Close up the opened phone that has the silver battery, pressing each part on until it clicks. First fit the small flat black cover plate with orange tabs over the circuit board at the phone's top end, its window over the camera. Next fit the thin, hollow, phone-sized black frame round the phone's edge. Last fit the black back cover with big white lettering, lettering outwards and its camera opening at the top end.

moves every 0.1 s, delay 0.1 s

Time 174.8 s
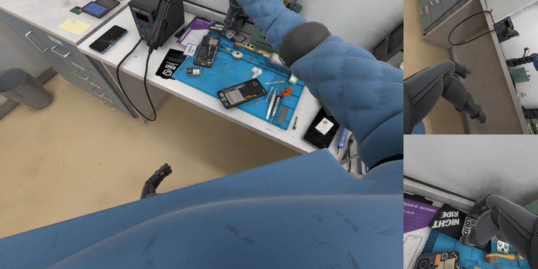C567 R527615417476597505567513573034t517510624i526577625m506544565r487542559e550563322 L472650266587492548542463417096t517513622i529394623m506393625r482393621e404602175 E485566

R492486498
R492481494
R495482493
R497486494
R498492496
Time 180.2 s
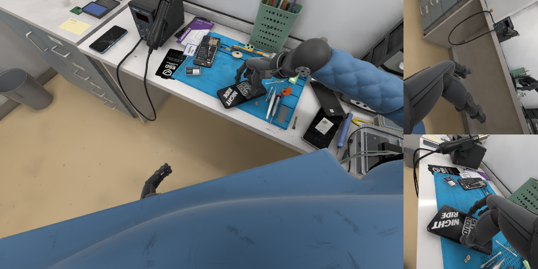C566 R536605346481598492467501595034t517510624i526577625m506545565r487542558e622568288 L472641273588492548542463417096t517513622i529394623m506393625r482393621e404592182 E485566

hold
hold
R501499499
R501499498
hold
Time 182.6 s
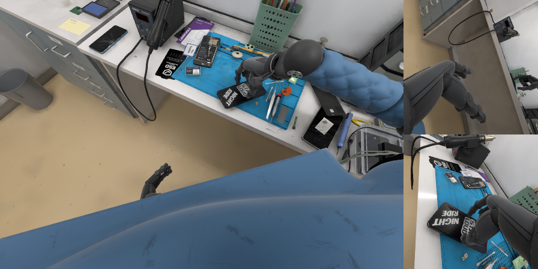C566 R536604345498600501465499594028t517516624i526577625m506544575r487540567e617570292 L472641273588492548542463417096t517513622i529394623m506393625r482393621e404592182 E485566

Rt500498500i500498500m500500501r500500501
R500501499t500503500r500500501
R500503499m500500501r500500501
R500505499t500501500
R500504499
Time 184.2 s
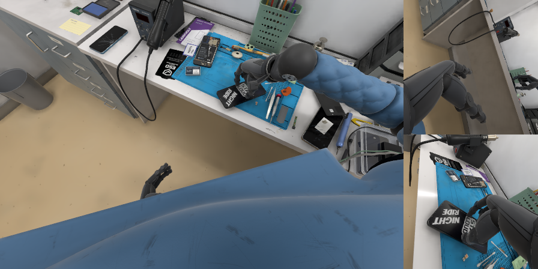C566 R536606346499600501465498594026t516516624i526574625m506544575r487540567e617571293 L472641274588492548542463417096t517513622i529394623m506393625r482393621e404592183 E485566

R501512498t502505500i500502501
R501514498t502506500
R501516498
R501518498i500503501
Rt502507500
Rt502508500i500504501
hold
Rt503509500
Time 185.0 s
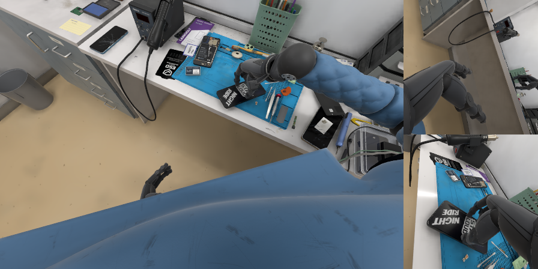C566 R536606346498600501465498594027t516516624i526573625m506544575r487540567e617571293 L472641274588492548542463417096t517513622i529394623m506393625r482393621e404593183 E485566

Rt503508500i501507500
R501514498
R501509498i501508500
R501503498
R501497499
R500491499t503505500
R500487498t501500499i500499500
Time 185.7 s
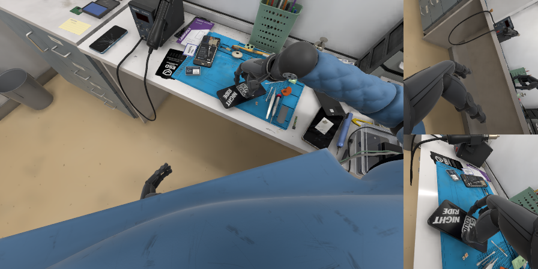C566 R536605345499600500465500594024t519522624i527581625m506544575r487540567e617571293 L472641274588492548542463417096t517513622i529394623m506393625r482393621e404592182 E485566

R501487498t499495500i500496500
R500489499t498494500
R500493500t498495500i500497500
Ri500498500
R500499499
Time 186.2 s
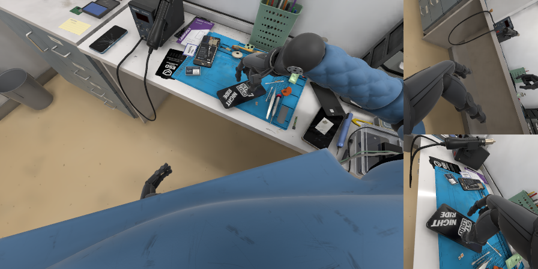C566 R536600345499600501465499594027t518517624i526577625m506544575r487540567e617569294 L472641273588492548542463417096t517513622i529394623m506393625r482393621e404592182 E485566

hold
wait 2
R499494501502500501500t500494500i501505500
R497488504505500502500t500489500i501511500
R495483507508500502500t500484500i502516500
R492480509510500503500t500485500i502515500
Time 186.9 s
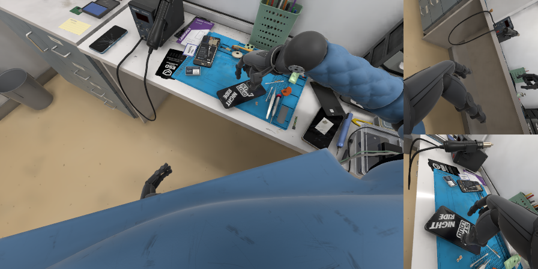C566 R535597347498600506465494594038t517510623i527583625m506544575r487540567e617569294 L472641273588492548542463417096t517513622i529394623m506393625r482393621e404592182 E485566

R490477513513500504500
R488476517515500505500
R486476520515500506500i500501500
R485476521515500506500e491505506
R485477520516500505500
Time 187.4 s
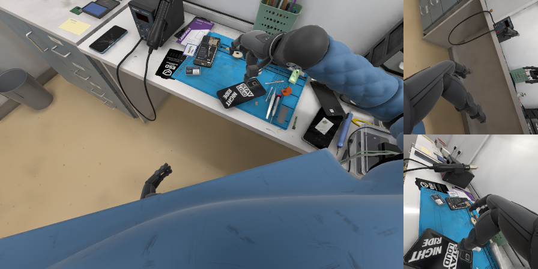C566 R528584358488594533467465588056t517497623i528596625m506544575r487540567e613572297 L472641273588492548542463417096t517513622i529394623m506393625r482393621e404592182 E485566

R486479519515500505500
R488482516513500504500
R491485514511500504500
R493488510508500503500
R495491507505500502500
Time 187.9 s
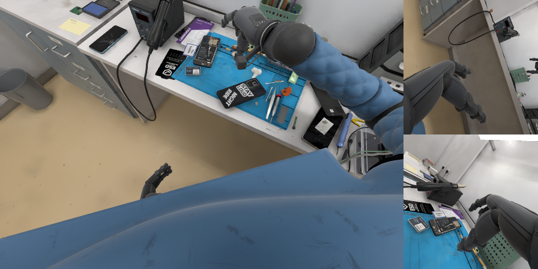C566 R522575367482584552470445578056t517497623i528596625m506544575r487540567e608576299 L472641273588492548542463417096t517513622i529394623m506393625r482393621e404592182 E485566

R497495503
R499498500501500500500
hold
hold
hold
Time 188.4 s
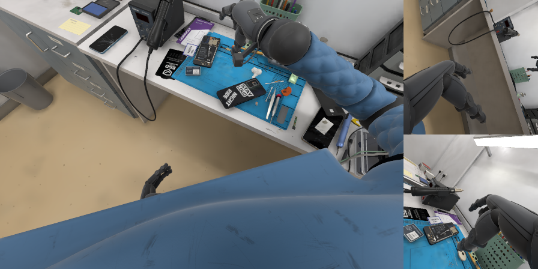C566 R521574369481582555471442576056t517497623i528596625m506544575r487540567e607576299 L472641273588492548542463417096t517513622i529394623m506393625r482393621e404592182 E485566

hold
hold
hold
hold
hold
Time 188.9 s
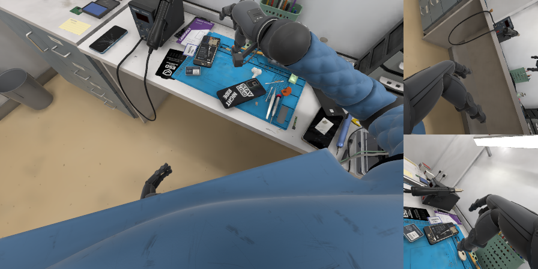C566 R521574369481582555471442576056t517497623i528596625m506544575r487540567e607576299 L472641273588492548542463417096t517513622i529394623m506393625r482393621e404592182 E485566

done
